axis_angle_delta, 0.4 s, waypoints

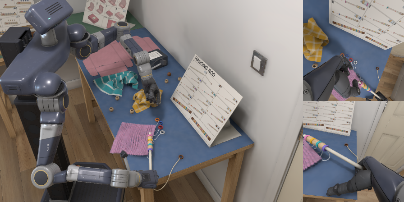R 459 -282 778, -4 44 -90, 97 23 7, 36, tips 60 -13 115, 21 42 62, 5 33 87, -10 37 59, -15 24 69. L 472 50 941, 15 -89 -44, -27 -47 84, 20, tips 16 -23 107, 17 -72 108, 6 -43 74, -10 -40 66, -22 -39 60. Base. Camera 560 -1169 1953, -7 77 -63, 100 7 -2

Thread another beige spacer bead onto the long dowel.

right position: 0.0 -0.1 0.0; rotation: 0.99 0.11 0.00 0.1; gripper: 3.6; thumb: 0.0 0.0 0.1; index: 0.0 0.0 0.0; middle: 0.0 0.0 0.1; ring: -0.1 0.3 -0.2; little: 0.2 0.0 -0.1
left position: 2.7 9.2 -0.6; rotation: 0.97 0.22 0.13 10.5; gripper: 2.0; thumb: 0.0 0.0 0.1; index: 0.0 0.1 0.0; middle: 0.0 0.0 0.0; ring: 0.0 0.0 0.0; little: 0.0 0.0 0.0
base: 0.0 0.0 -0.1
